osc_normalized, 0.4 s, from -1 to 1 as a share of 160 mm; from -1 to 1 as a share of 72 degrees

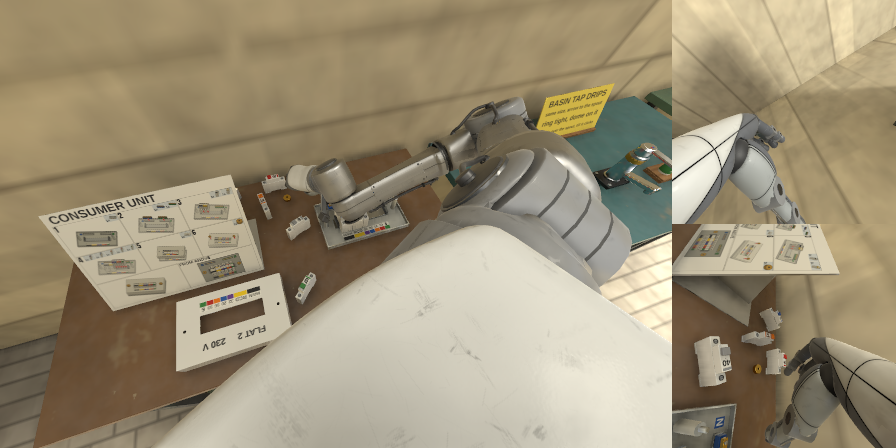R 525 -331 142, 27 -44 -86, 88 47 3, 51, tips 11 5 134, 17 96 136, 7 47 80, -11 43 71. L 378 538 671, 84 -53 7, -54 -84 7, 104, tips 9 10 133, 25 -112 135, 6 -113 135, -11 -113 131. Base. Head -43 58. Camera 101 -47 759, 38 -36 -85, -69 -73 0

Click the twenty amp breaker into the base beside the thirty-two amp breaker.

[0.357, 0.310, 0.001, -0.037, -0.030, 0.356, 0.02, 0.000, 0.000, 0.000, 0.000, 0.000, 0.000, 0.000, 0.000, 0.000, 0.000, 0.000, 0.000, 0.002, 0.001, -0.001, 0.000, 0.000, 0.000, -1.00, 0.000, 0.000, 0.000, 0.000, 0.000, 0.000, 0.000, 0.000, 0.000, 0.000, 0.000, 0.000, 0.000, 0.000, 0.000, 0.000, 0.000]
